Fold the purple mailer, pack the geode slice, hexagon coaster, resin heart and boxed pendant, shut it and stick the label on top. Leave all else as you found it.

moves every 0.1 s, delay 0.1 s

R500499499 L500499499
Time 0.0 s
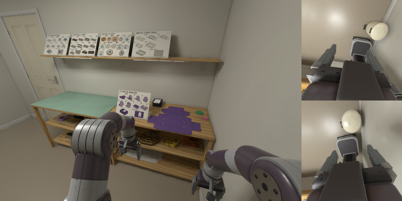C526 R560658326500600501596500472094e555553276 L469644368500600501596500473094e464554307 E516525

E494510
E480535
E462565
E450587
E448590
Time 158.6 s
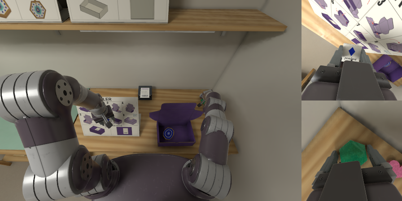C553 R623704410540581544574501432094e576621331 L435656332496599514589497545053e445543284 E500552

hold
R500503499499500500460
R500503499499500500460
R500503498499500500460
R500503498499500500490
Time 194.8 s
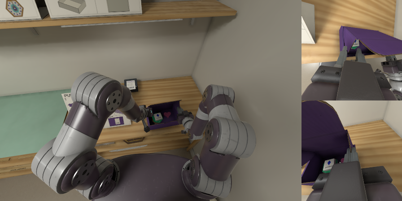C553 R547672366482532593598500519002e559585317 L494662351525581553596472498030e467554294 E500552

L484485500500514513500
L483480501500514513500
L486478503500514512500
L489477506499514511500
L491477509499514511500
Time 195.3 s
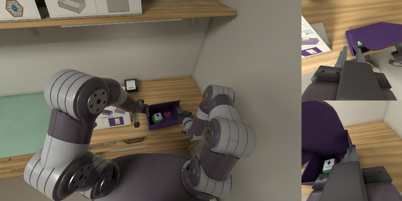C553 R547672366482532593598500519002e559585317 L487652352519586547596494471030e462547288 E500552

L494477512498514510500
L501478515498515510500
L507480516498515509500
L511481516498515508500
L514483516498516507500
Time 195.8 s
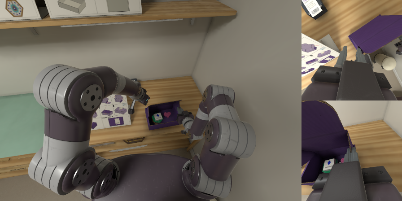C553 R547672366482532593598500519002e559585317 L488641359515591539583510446030e460543287 E500552

L519488514497516507500
L523493511497516506500
L523496509498516505500
L522499507498516505500
L521503505498516505500
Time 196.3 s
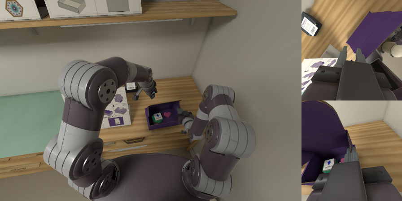C553 R547672365482532593598500519002e559585317 L499636366514594530561516422030e465546294 E500552

L520506503498516505500
L516507501498517505500
L511506500498517505500
L508506499497517505500
L506506498497515505510
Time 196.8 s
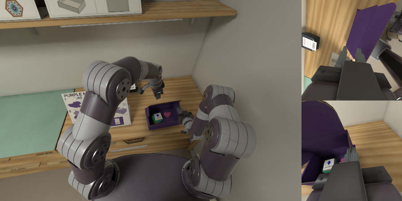C553 R547672365482532593598500519002e559585317 L508640367511597521532517407030e472551301 E500552

L504506494497509503500
L502506491497503502509
L500508490496500502500
L500509491496499502513
L501511494496499502500
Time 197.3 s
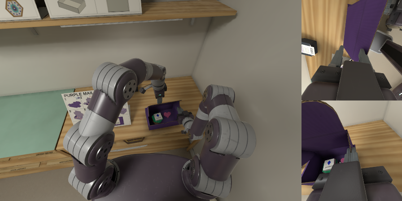C553 R547672365481532593598501519002e559585317 L510644364508599513520512403061e475554304 E500552

L500514495496500502513
L500517496496500502500
L499519496496500502500
L499520493
L499520492499500501500
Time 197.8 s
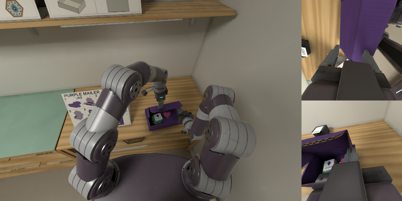C553 R546672366481532593598501520002e559585317 L511651362504600505520504402075e478558308 E500552

L499517495
L499514497
L498509498
L498505498
hold
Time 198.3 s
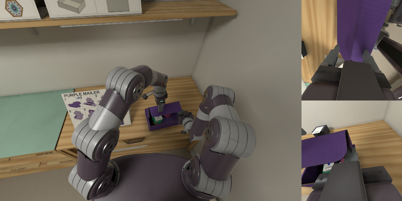C553 R546672365481532593598501520002e559586317 L511657360503600504520503402075e480561309 E500552

hold
R500499500499501499518 L499503496501498500500
L499503495501496500500
L499501497
R500500497498501499500 L499501499500499500500
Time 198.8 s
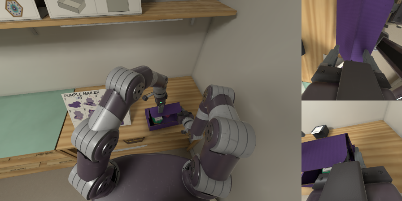C553 R547672366482532593598500519020e559585317 L511658359503600504523504403075e480561309 E500552

R501505489492498498500
R503509479486496497500
R505508471483497496500
R506506468482499496500
R508503475481500496500
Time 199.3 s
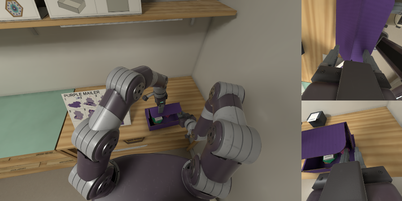C553 R549675356481552583597500523020e561579314 L511658359503600504523503403076e480561309 E500552

R510501485482500495500
R511500494487499494500
R512499502492499492500
R517500507493499489500
R521499509491498486500
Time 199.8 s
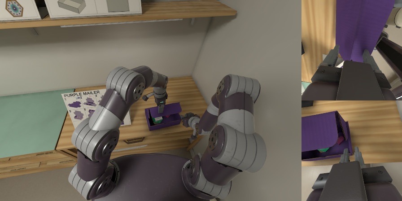C553 R555676352488572568597494524020e561566308 L511658359503600504523503403076e480561309 E500552

R523498510491498484500
R524498510491498483500
R523498511490498483500
R521498512490497484510
R512498517491493487500
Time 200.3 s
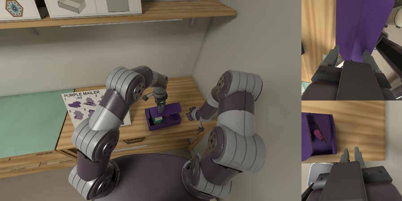C553 R568676358508584554591471531021e558562307 L511658359503600504523503403076e480561309 E500552

R504499521492489491500
R499500524492486493500
R497500526492485494500
R496499526492485495500
R495499526492484495500
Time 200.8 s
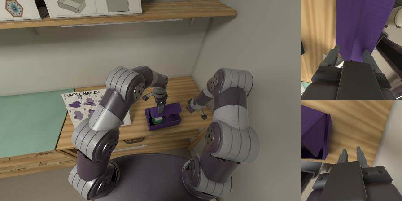C553 R569676370509590543575465556030e556563312 L511658359503600504523503403076e480561309 E500552

R494500526493484496500
R494500526493484496510
R492500528494484496500
R490500529495484496500
R488501529496483496500
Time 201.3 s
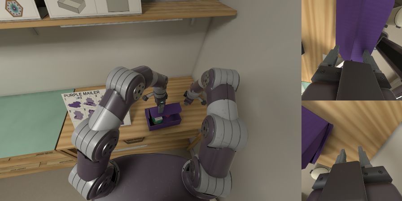C553 R566676386505595532551470581040e555569321 L511658359503600504523503403076e480561309 E500552

R486501530497482496500
R486501530497483497500
R486501529497483497520
R483501526497483498500
R479501521498483501500
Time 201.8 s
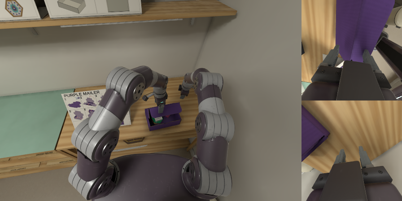C553 R559678402502597525519475595059e552581330 L511658359503600504523503403076e480561308 E500552

R472502512499483504500
R467503504500484507500
R463503501501484508500
R462503499501484508500
R461505497500485509500
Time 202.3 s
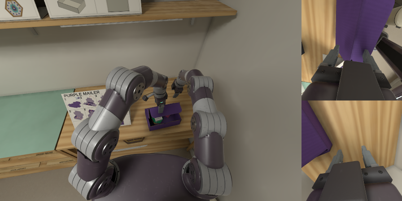C553 R542679407486597522491477597060e548589334 L511658359503600504523503403076e480561308 E500552

R459507496499488510500
R456511492497492510500
R451515487496495510500
R450516485496498510500
R451516485495499510500
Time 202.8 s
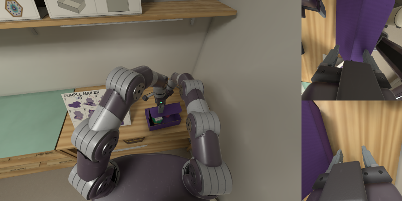C553 R518685403466593513477479595060e542596336 L511658359503600504523503403076e480561308 E500552

R460513487496499508500
R472509491498499506500
R485505495499500504500
R495501497
hold
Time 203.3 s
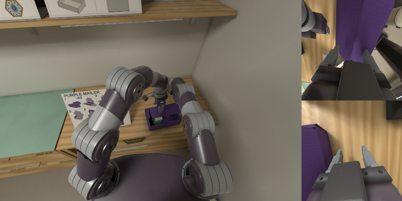C553 R502691399456589507478481596060e535602337 L511658359503600504523503403076e480561308 E500552

hold
R502504491
R504508484500501500500
R504505485
R502501488 L500501498501500500490
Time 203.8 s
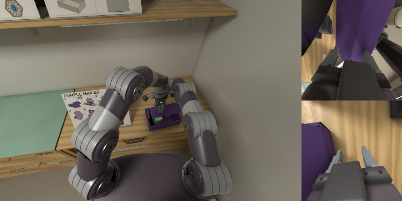C553 R503693394456589508479481596060e536600336 L511658359503600504523503403076e480561308 E500552

R501499493 L500506493500500501500
L501511489500501501503
L501516492
R500500498 L499518497
L498521500502500499500
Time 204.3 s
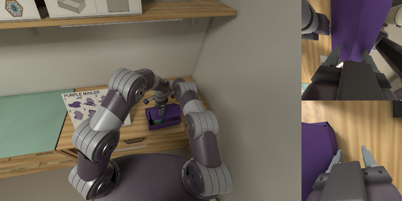C553 R504693392456589508479481596060e536598335 L512663356502600503522502403069e481562308 E500552

L498523500503500498500
L498522501504500498500
L498520501505500498496
L499516501505500498500
L499513500504500499503
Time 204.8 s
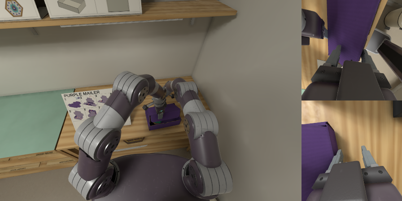C553 R504693392456589508479481596060e536598335 L512674356506600508523506403066e483566311 E500552

L499511500
L499511500
L499510500502500499500
L499509499502500498504
L499510498503500498500
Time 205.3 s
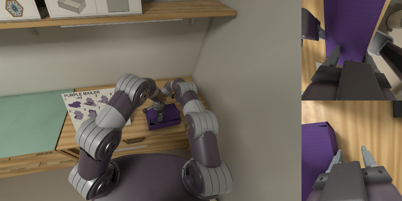C553 R504693393456589508479481596059e536598335 L512679356507599511523510403074e484569312 E500552

L499510497502500498506
L500511494497500501500
L501510493492500504505
L501509492489500506500
L501507492488499507504
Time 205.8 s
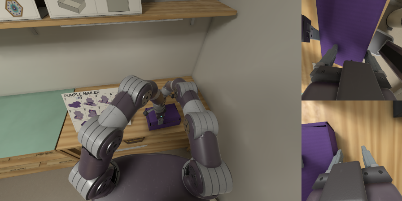C553 R504693392456589508479481596060e536598335 L512684353504600507522506403086e485572312 E500552

L501505493490500506500
L501506495493500504500
L500506496
L499507497498500500500
L499506498
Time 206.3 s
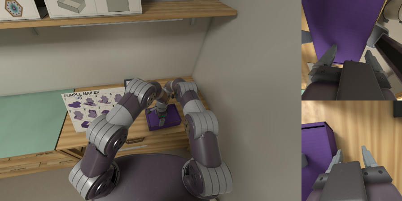C553 R504693392456589508479481596060e536598335 L513686351496600496523497403091e489577315 E500552

hold
hold
hold
R503494503502501497500 L498494497
R507488506504502493500 L495485495
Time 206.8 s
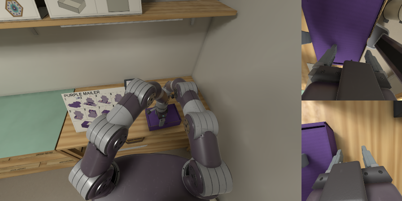C553 R504693392456590508479481596060e536598335 L513687351496600496523497403090e489578316 E500552

R509481508506503489500 L485479489500501499500
R510478509508504486500 L474478482501502499500
R507482507509503488500 L465482475502502499500
R503488505509501491500 L459487472502502499460
R501492503508500492500 L458489472502502499460
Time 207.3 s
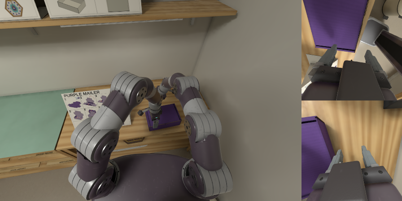C553 R509685397475594523480472594060e533587332 L500677343498600498520498402088e482566310 E500552

R501492504508500492500 L458489472502502500460
R501490504510500491500 L459489472502502500460
R500489505514499491470 L460490472502502499460
R494490505516497495500 L467492477502501500485
R491492504516495499500 L477494484501501501500
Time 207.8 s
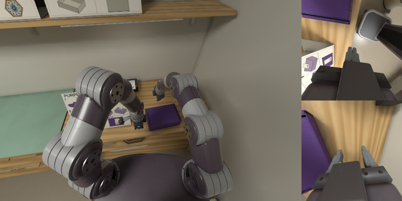C553 R509680400488590542473457586043e528581327 L478672328500600502517502401000e468553299 E500552

R490494504517493501500 L489497491
R490495504518493501500 L497499497
R490495504518493501500
R490495504518493500500 L500499499500500500500
R486496502515492501500
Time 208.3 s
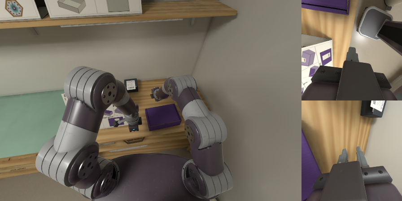C553 R503677403481572566464432564030e526580324 L474671325499600503516503401000e464551296 E500552

R483497502513490504500
R479498501508487507500
R476499500504485508500
R474500499503484508500
R473501498502483509500
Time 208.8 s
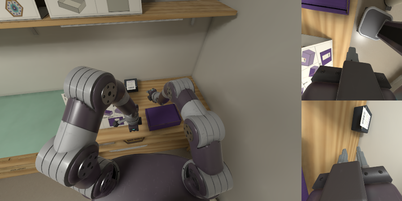C553 R492676404459557571460419542030e526585326 L474671325500600503516503401000e464551296 E500552

R473500498502482509500
R474499498502482509500
R475499498501483509500
R476500498501484508500
R481500498502486506500
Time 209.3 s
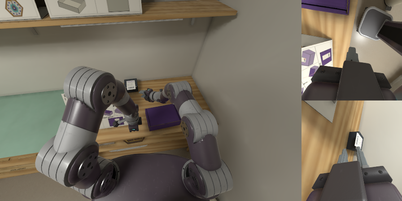C553 R477676403430546554462411527030e528594331 L474671325500600503516503401000e464551296 E500552

R487499498502490505500
R494499499501495503500
hold
hold
hold
hold
